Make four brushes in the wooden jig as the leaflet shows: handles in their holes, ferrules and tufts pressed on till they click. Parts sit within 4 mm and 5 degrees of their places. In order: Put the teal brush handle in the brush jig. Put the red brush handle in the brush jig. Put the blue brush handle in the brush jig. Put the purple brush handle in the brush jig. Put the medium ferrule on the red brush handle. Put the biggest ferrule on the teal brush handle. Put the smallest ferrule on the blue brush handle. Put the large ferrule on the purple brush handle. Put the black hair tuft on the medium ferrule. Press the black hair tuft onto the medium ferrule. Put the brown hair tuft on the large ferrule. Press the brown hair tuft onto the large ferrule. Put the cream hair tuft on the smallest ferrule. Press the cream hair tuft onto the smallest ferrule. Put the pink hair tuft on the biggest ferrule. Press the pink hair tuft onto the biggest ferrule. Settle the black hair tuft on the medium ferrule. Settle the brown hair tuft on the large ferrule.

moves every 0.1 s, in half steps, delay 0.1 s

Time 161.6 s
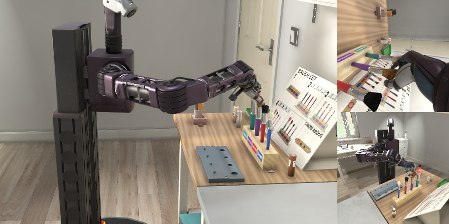C519 R584613609570570515479500598021t513516605i513562606m505536563r492534556l482533550e505591546

Rt500504500i500494500
Rt500505500i500494500
Rt500502499i500497499
Rt500506498i501493498m500500498r500500498l501500498
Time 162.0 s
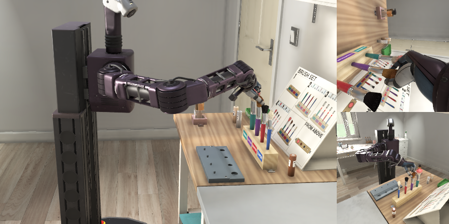C519 R584613609570570515479500598014t513520605i513557606m505536563r492534556l482533550e505591546

Rm500500497
Rt500507499r500500497l501500498
R498498501500502500500m500500497l500500498
R497498503500506500500r500500498l500500498
R497498503500508500500m500500497r500500498
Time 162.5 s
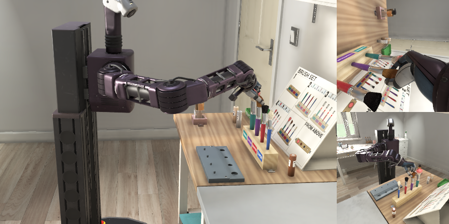C519 R584613609570570515479500598014t513520604i513556605m505537559r492534553l482533548e505591546

R498498504500510500500
R498498504500510500500m500500498r500501498l500501499
R498498504500510500500
R497498503500510500500
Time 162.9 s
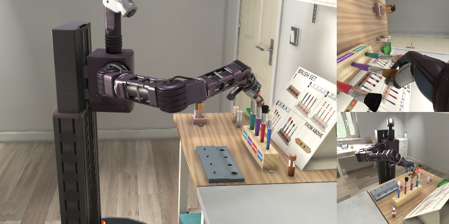C519 R584613609571570511485500599014t513520604i513556605m506537556r492534551l482533546e504590546

R495498504500510500500
R497498503499510498500
R498498504499510498500
hold
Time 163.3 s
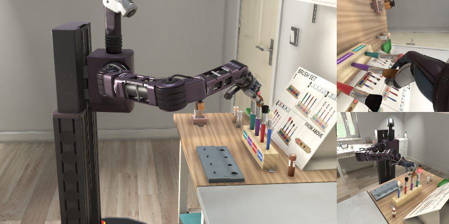C519 R584612609572570506492500600014t513520604i513556605m506537556r492534550l482534546e503589545

hold
hold
Rt500505499i500495499
Rt500502500i500498500
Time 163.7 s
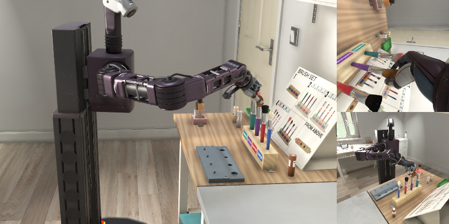C519 R584612609572569504494500600014t513520604i513556605m506537556r492534550l482534546e503588545

Rt500499500i500501500
Rt500497500i500503500
Rt500495500i500505500
Rt500491500i500510500m500500503r500500502l500500501
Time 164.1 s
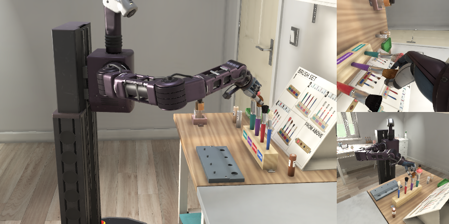C519 R584612609572569504494500600017t513518605i513558606m506537556r492534550l482534546e503588545

Rt500494500m500500505l500500502
Rm500500505l500500502
Rr500500502
Rm500500502l500500501
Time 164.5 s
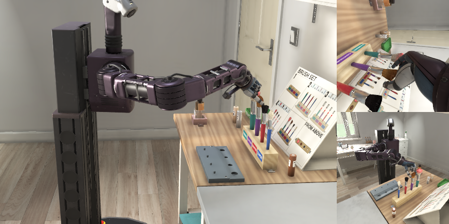C519 R584612609572569504494500600028t512511605i513567606m506537561r492534552l482534548e503588545

R497498503r500500502l500500501
R490492501r500500502l500500501
R480484501
R466474500l501499502
R456466500
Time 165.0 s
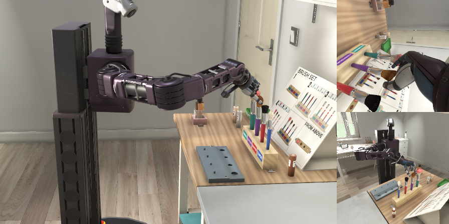C519 R580610609572569504494500600029t512511605i513567606m506536562r492534555l482533549e501587544

R460470499
R470476502
R483488501
R491494502
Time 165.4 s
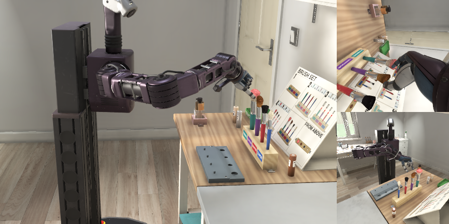C519 R575605609572569504494500600029t512511605i513567606m506536562r492534555l482533550e498585541

hold
hold
R491494502501504502500t500494500i500506500
R480492501501510504500t500492500i500508500e486484493
R462484501501518507500
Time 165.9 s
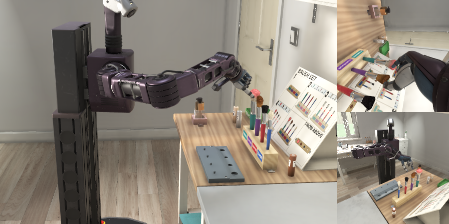C519 R574605609572570503495500600030t512510605i513569606m506536562r492534555l482533550e497585541

R450480500501524510500
R440476500501530510500
R443476501501530510500
R453480500501524510500
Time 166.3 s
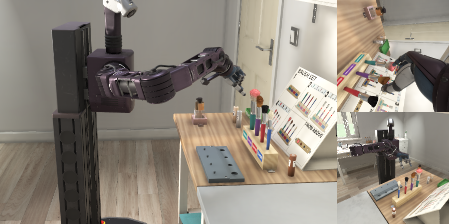C519 R566602608568573494509500600040t512503605i513575606m506536562r492534555l482533550e493580539

R469488500501516507500
R484494500
hold
hold
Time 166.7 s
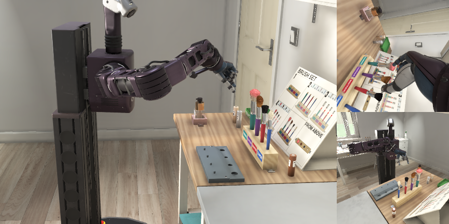C519 R559599607563576486522500598040t512503605i513575606m506536562r492534555l482533550e490578538

hold
hold
hold
R498500504500502500500
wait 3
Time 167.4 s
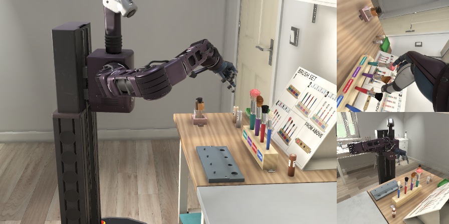C519 R559599607563577486522500597040t512503605i513575606m506536562r492534555l482533550e490578538

hold
hold
hold
hold
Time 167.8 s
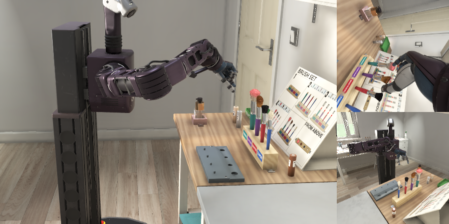C519 R559599607563576486522500597040t512503605i513575606m506536562r492534555l482533550e490578538

hold
hold
hold
hold
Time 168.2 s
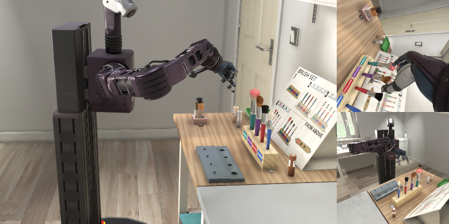C519 R559599607563576486522500597040t512503605i513575606m506536562r492534555l482533550e490578538

done
